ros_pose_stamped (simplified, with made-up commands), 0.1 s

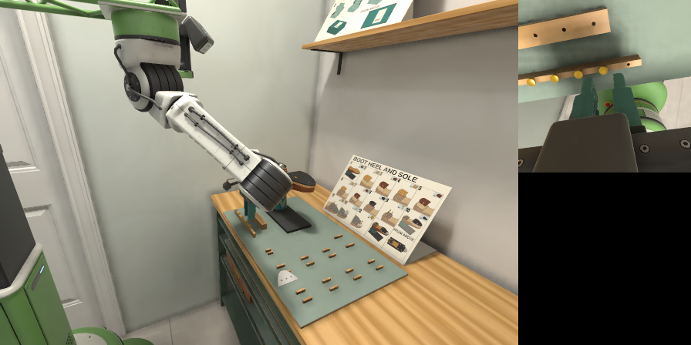R 622 65 887, 0 0 -100, 0 -100 0, 21. Base. Camera 287 -680 1365, 42 84 -35, 90 -44 2
pose: {position: {x: 0.6225, y: 0.0648, z: 0.8866}, orientation: {x: -1.000, y: -0.001, z: -0.001, w: 0.000}}
gripper: {position: 0.0209}
base: {forward: 0.0000, left: 0.0000, turn_left: 0.000}

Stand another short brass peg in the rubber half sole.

pose: {position: {x: 0.6226, y: 0.0648, z: 0.8783}, orientation: {x: -1.000, y: -0.001, z: -0.001, w: 0.000}}
base: {forward: 0.0001, left: 0.0000, turn_left: 0.000}
